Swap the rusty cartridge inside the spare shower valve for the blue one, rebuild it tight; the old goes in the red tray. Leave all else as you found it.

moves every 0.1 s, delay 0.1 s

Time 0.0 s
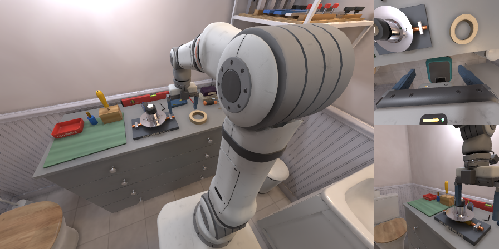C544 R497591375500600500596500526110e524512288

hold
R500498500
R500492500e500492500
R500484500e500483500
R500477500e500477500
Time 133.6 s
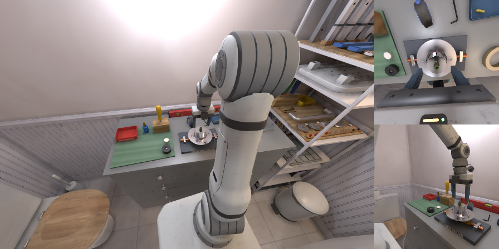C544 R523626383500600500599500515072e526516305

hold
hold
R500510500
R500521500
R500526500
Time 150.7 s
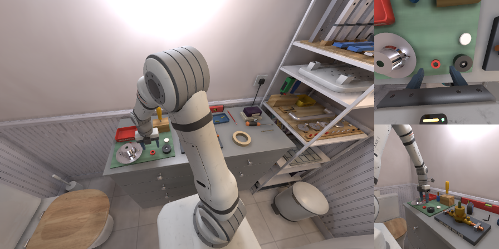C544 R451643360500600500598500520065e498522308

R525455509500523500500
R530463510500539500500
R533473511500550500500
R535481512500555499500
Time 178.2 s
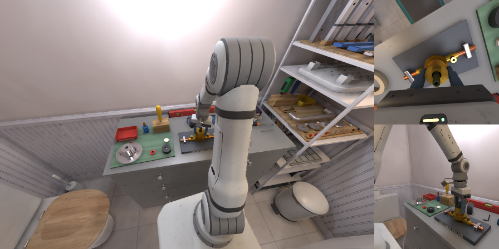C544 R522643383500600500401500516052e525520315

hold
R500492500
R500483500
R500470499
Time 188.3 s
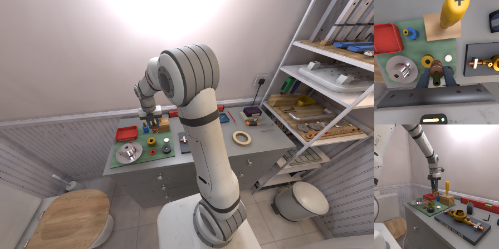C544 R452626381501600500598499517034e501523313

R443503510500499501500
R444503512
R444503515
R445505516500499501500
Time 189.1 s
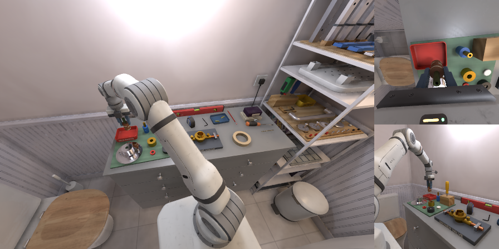C544 R408631392500600500598500519034e473546329

R490512503
R497507501
hold
hold
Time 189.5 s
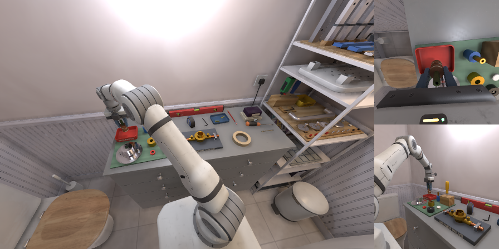C544 R404636393500600500598500519034e469552331

hold
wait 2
R500506500
R500514500
R500522500
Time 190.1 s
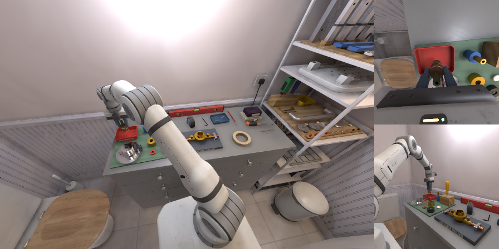C544 R404638394500600500598500519034e468552332

R500524500
R501521499
R501515499
R500509500
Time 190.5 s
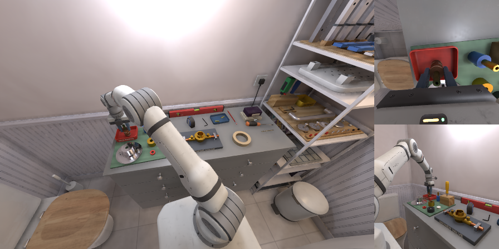C544 R404647393500600500598500519034e467555333

R500506500
R500503500
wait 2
R500502499500499500513
hold
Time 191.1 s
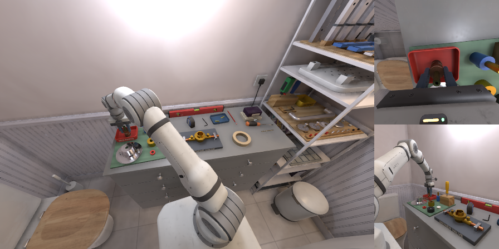C544 R404649394500600500598500519034e466556333

hold
R500501500
hold
hold
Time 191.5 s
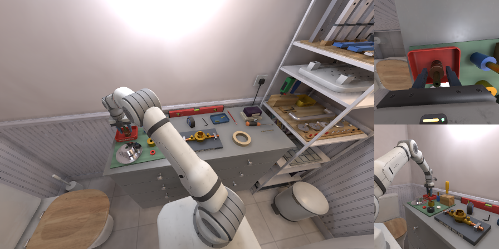C544 R404650393500600500598500520047e466556333

R500494500
R500486500
R500474500
R500464500
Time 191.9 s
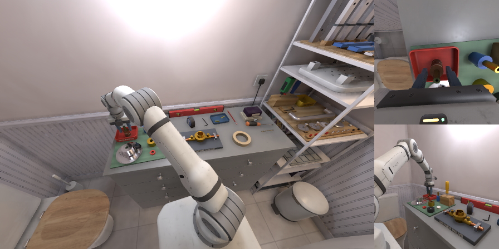C544 R404646393500600500598500520047e467555333

R504463501
R510469503
R522481507
R535492512
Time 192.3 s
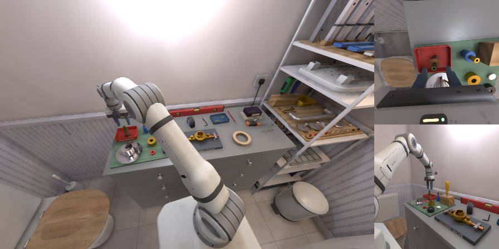C544 R407632394500600500598500520047e470550331

R544502514
R547507515
R541510512
R531511509
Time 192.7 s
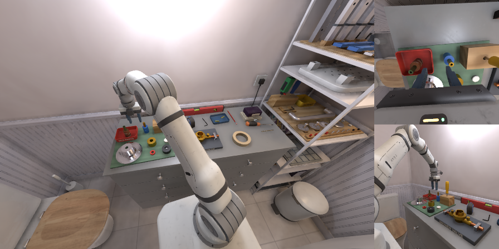C544 R424633400499600500598501520047e479543332

R519510506
R510508503
R504505502
hold
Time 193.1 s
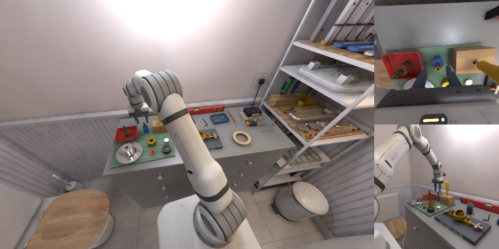C544 R432637402499600500598501520047e483542333

R500501500
hold
hold
hold
R501509500
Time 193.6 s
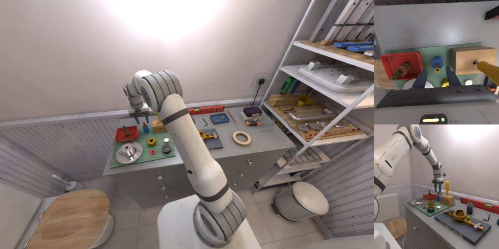C544 R432638402500600500598500520047e483542333

R502520500
R502526500
R501524500
R500518500
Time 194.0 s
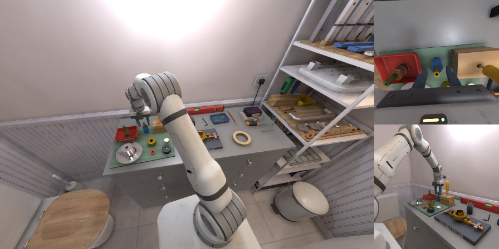C544 R432644402500600500598500520047e482544335

R500512500
R500505499
hold
hold
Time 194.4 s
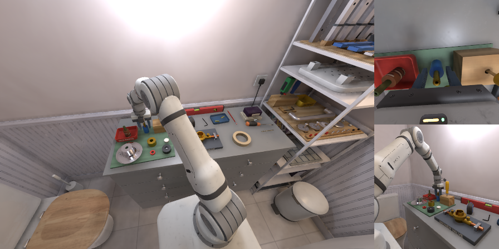C544 R432650402500600500598500520047e481546336

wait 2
R500500500500500500460
R500500500500500500460
R500500500500500500460
R500499500500500500463
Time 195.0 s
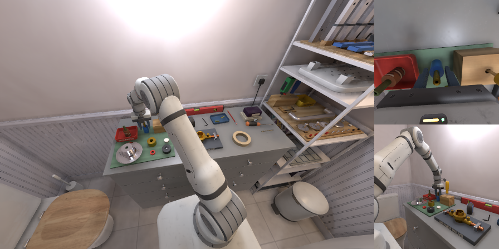C544 R432650402500600500598500520037e481546337

hold
hold
R500494500
R500484500
